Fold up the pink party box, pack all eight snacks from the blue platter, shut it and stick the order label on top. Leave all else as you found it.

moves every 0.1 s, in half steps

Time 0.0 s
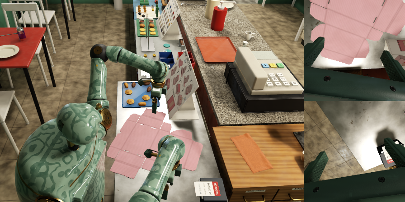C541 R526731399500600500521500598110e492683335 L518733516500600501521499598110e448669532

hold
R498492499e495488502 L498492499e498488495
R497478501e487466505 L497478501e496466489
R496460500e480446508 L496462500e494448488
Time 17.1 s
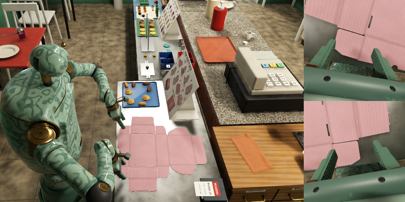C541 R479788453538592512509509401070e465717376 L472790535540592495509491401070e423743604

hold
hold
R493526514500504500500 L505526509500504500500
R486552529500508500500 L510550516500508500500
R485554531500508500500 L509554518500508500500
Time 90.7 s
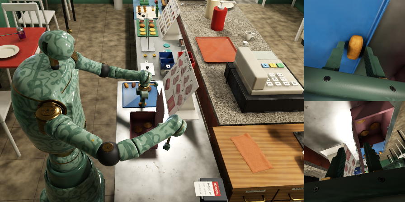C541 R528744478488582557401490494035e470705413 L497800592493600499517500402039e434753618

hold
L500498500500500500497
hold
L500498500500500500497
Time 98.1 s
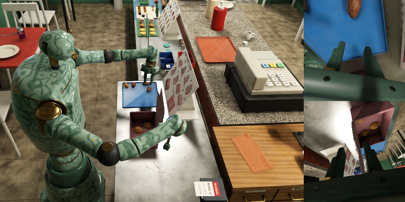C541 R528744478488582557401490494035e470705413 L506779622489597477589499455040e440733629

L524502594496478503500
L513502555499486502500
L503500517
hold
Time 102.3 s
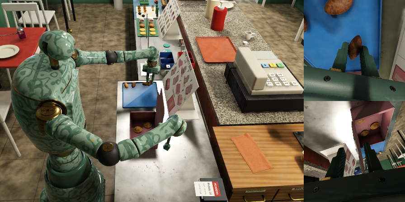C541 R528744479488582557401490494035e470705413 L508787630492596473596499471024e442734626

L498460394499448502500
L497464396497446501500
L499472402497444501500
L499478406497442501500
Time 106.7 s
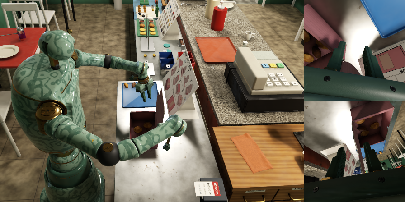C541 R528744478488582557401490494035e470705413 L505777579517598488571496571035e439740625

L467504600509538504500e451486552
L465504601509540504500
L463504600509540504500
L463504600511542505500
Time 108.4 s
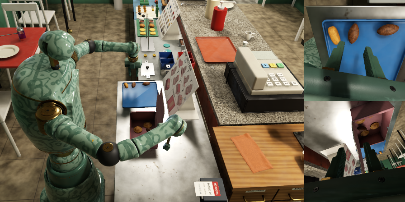C541 R528744478488582557401490494035e470705413 L480780643500600499599500485038e408727648

L498532499502498501500
L498564499
L498572499501498498500
L499564497
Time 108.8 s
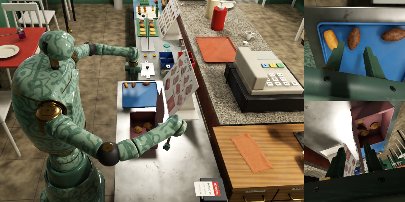C541 R528744479488582557401490494035e470705413 L480791643500600500599500486038e408731646

L498556499
L498548499
L500528500
L500508500
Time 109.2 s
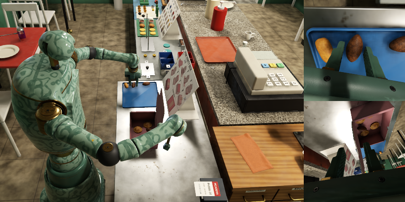C541 R528744479488582557401490494035e470705413 L480801643500600500599500486038e408736644

hold
L498498499500498500497
hold
L500500500500500500497
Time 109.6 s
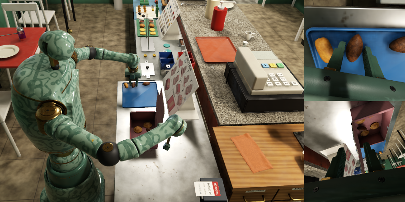C541 R528744478488582557401490494035e470705413 L480801643500600500599500487035e408736644

hold
L500498500500500500497
hold
L498500499500500500497
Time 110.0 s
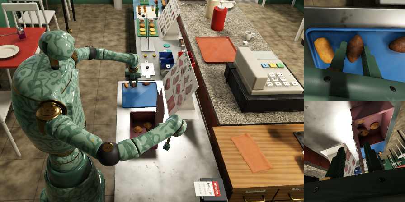C541 R528744478488582557401490494035e470705413 L480801643500600500599500487029e408736644

hold
L499490502
L499452502500500500497
L498416499
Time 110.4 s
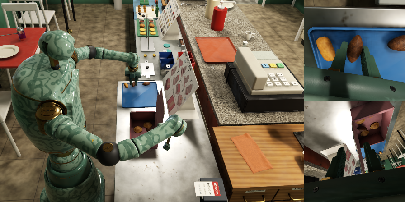C541 R528744479488582557401490494035e470705413 L480797643500600500599500487026e408734645

L498434499
L498476499500500500497
hold
hold
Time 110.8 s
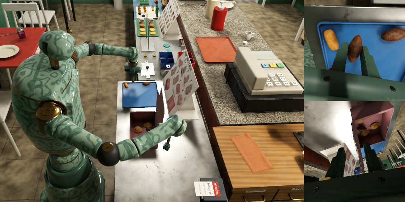C541 R528744479488582557401490494035e470705413 L480789643501600500599500487025e407730647

L503484457499488502500
L506470414499474502500
L507466397500470500497
L507466397500468500500
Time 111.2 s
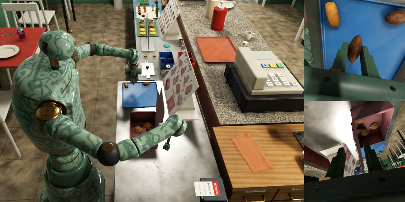C541 R528744478488582557401490494035e470705413 L481785629500600501600500502024e411730646

L508470395499466502500
L508476395499462502500
L511482394497458501500
L511486394497456501500e559514466
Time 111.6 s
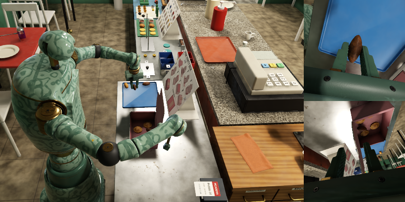C541 R528744478488582557401490494035e470705413 L484779606500600501595500530023e422732641

L511488394499454502500e562514459
L512492392500452500500
L511494394498454499500
L510494392497456501500
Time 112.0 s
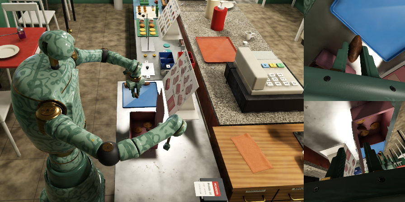C541 R528744478488582557401490494035e470705413 L487778583500600501579499561023e436734632

L509496393497464501500
L509498393500472500500e561504434
L506498394500478500500e557506428
L505498393498484499500
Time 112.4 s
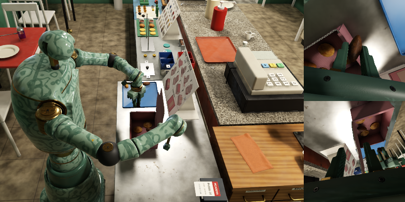C541 R528744478488582557401490494035e470705413 L490778559499600501563500578023e450734618

L505502393498492499500
L504504395498496499500
L504502395e535506413
L504506395e526510408
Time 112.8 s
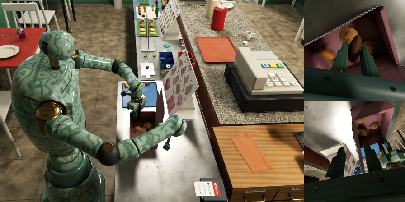C541 R528744478488582557401490494035e470705413 L491778539500600501559500581023e460734599

L503520411e514516420
L502540432e500528436
L500568462e484548459
L501586485e473558478
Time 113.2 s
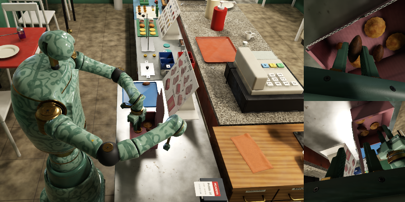C541 R528744478488582557401490494035e470705413 L492787521500600501559500580023e461740585

L501584498e470552488
L502564501
L499538502
L498514504
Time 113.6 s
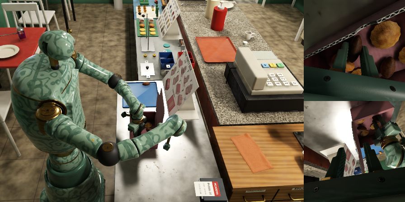C541 R528744478488582557401490494035e470705413 L492801520500600501560500580023e456747582

hold
hold
L499500502500500500511
hold
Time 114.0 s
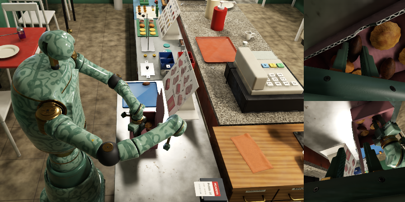C541 R528744478488582557401490494035e470705413 L492802521500600500560500580023e456748583

hold
hold
L498492499
L498452499
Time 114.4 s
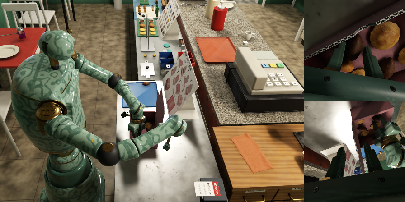C541 R528744478488582557401490494035e470705413 L492800521500600500560500580034e456748583

L498412504
L498404514
L496416527502502501500
L495440551501504503500
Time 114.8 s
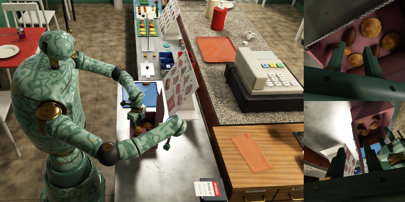C541 R528744478488581557401490494035e470705413 L492781525500600500560499580034e461737588

L496462573501504503500e496478564
L496480596503506504500e482490578
L494492608504506502500e473494584
L493496612504508502500e463496586
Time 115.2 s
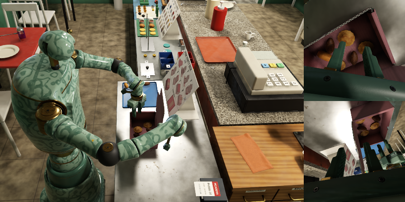C541 R528744478488582557401490494035e470705413 L491777545499600502564499577034e458734604

L491498611505510504500e459496580
L489500610505510504500e456494577
L485500608507512503500e452492572
L482500611507516503500e447492568
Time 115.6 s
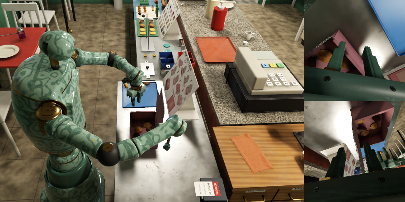C541 R528744478488582557401490494035e470705413 L488777569497600505570498571034e448733621

L477500611507518503500e444490566
L474502610508520506500e443490559
L474502610510522507504e440488555
L471504610510522507500e438488550
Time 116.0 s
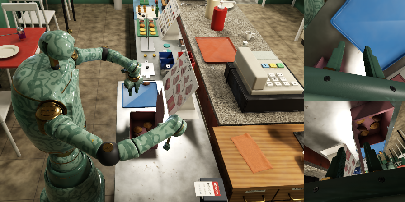C541 R528744478488582557401490494035e470705413 L482777593494599511581498559038e435731634

L469504610511524505500e435488547
L470502608511524505500e435484542
L470502608511524505500e435482538
L470502608511524505500e435480533
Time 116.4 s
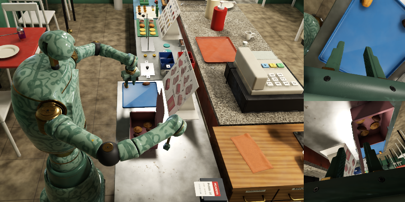C541 R528744478488582557401490494035e470705413 L476778614493598518589498545038e420728644

L471502606508522506504e437478530
L470500608508522506500
L472500600509522504500
L483500563507514503500
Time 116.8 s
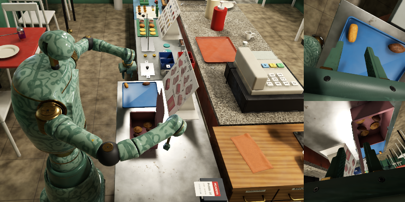C541 R528744479488582557401490494035e470705413 L469778638492596526596500528042e407722650

L494500522
hold
hold
hold
hold
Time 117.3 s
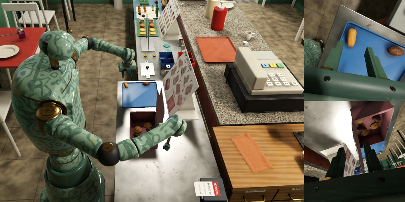C541 R528744479488582557401490494035e470705413 L469778639492596527596500527042e406721650

hold
hold
L498500499
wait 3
L495532502500496500497
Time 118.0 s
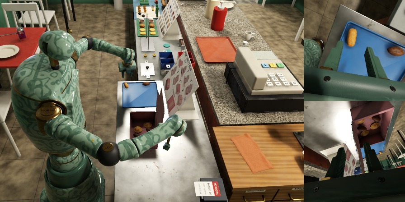C541 R528744478488582557401490494035e470705413 L468778639492596527596500527042e406721650

L491564505500492500500
L491572505501492498500
L493564505501494498500
L496556505
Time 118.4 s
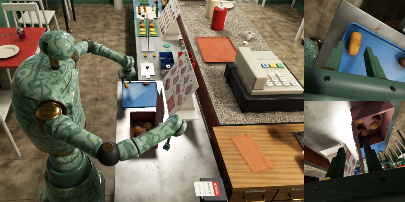C541 R528744479488582557401490494035e470705413 L467794640490596527594500533039e405726649

L497548505
L498528504
hold
hold
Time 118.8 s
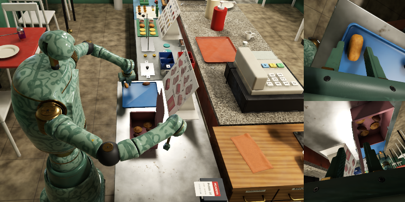C541 R528744478488582557401490494035e470705413 L466800641491596527594500533039e405729648

L497500501500500500497
hold
L500498500500500500497
hold
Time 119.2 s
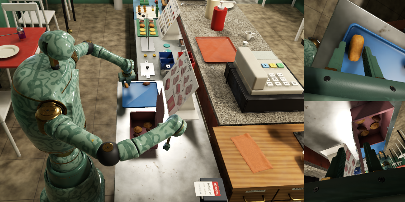C541 R528744478488582557401490494035e470705413 L466800641491596526594500533033e405729648

L500500500500500500497
hold
L498500499500500500497
hold
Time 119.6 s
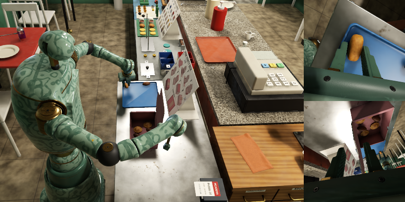C541 R528744478488582557401490494035e470705413 L466800641491596526594500533027e405729648

L500498500500500500497
hold
L500498500501500498497
hold
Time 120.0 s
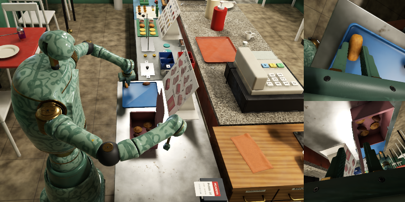C541 R528744479488582557401490494035e470705413 L466800641491596527594499533024e405729648

L498496499
L499476497
L501454494
L502444492
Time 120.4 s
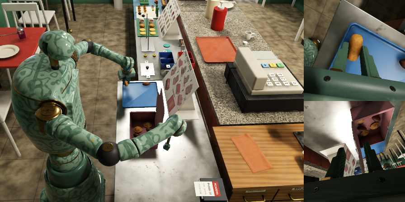C541 R528744479488582557401490494035e470705413 L467793640492596527594499533023e405727649

L501446494
L500466496
hold
hold
hold
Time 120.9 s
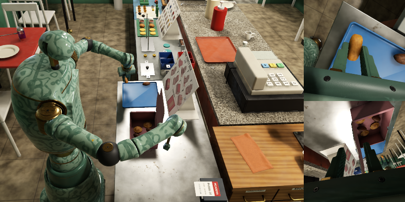C541 R528744479488582557401490494035e470705413 L467787639491596527594499533023e405724649

hold
hold
L502498501
hold
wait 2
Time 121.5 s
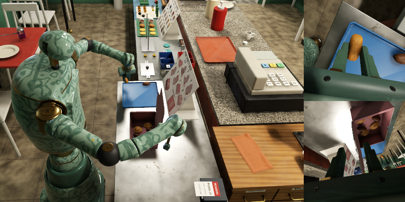C541 R528744479488582557401490494035e470705413 L467787640491596527594499533023e405724649

L508482460500518500500
L520464421500536500500
L525460406500542500500
L526464404500542500500
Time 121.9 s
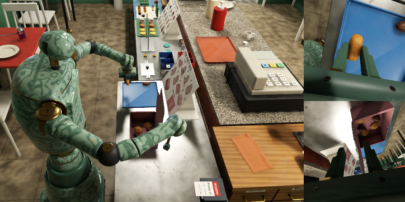C541 R528744478488582557401490494035e470705413 L472781623498596528600499508023e411726647

L528472405500544500500
L531480404500548500500
L534490401500550500500
L538494398500552500500
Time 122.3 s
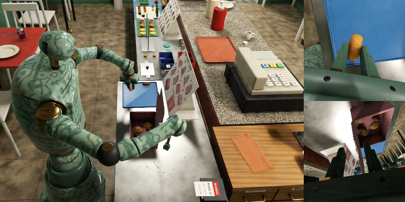C541 R528744478488582557401490494035e470705413 L480777602508596527596500472023e424732640

L538496398500554500500e560538445
L535498399500554500500e556540438
L531500399500548500500e554530439
L527498398499542497500e558510444
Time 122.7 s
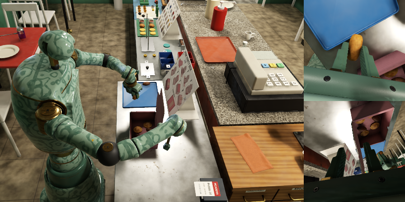C541 R528744479488582557401490494035e470705413 L488777580517596522579501438023e437739628

L521496397499532497500
L512498397498522499500
L501500396498512499500
L496504398e553482432
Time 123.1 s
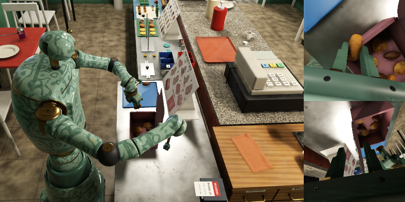C541 R528744478488582557401490494035e470705413 L490777557520596519569500427023e450739614

L497520419
L501540443500500500500
L504568473
L508584497
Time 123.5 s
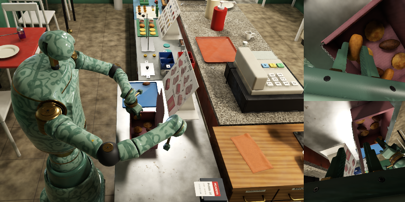C541 R528744478488582557401490494035e470705413 L491788547520596520569501427023e454743603

L509580509
L506564510
L504536506
hold
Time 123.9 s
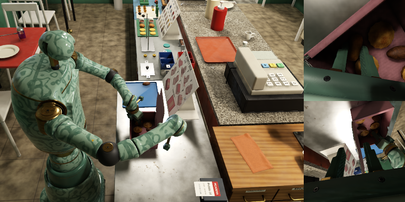C541 R528744478488582557401490494035e470705413 L493800548520596520569500427023e448751601

hold
L499500502498500499500
L499500502
hold
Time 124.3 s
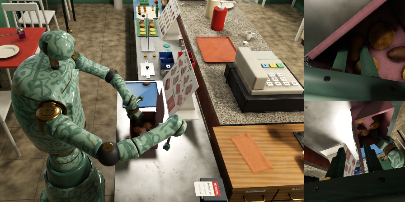C541 R528744478488582557401490494035e470705413 L493800549520596519569500427023e448751602

L499500502500500500509
hold
hold
hold
L498490499e499502497
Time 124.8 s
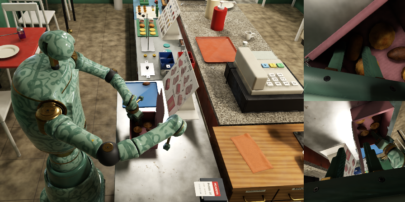C541 R528744478488582557401490494035e470705413 L493800549520596519569500427032e448751602

L494454495
L488418492
L487406500
L489416514502502501500
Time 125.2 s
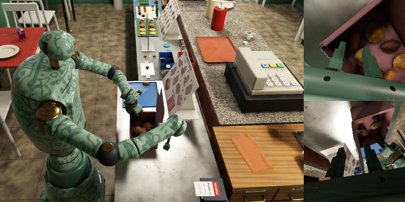C541 R528744478488582557401490494035e470705413 L491786548521596518569499427032e452744603

L494440539501504503500
L500462564501504503500
L503482586499506502500e460500565
L506496598498510504500e442516570
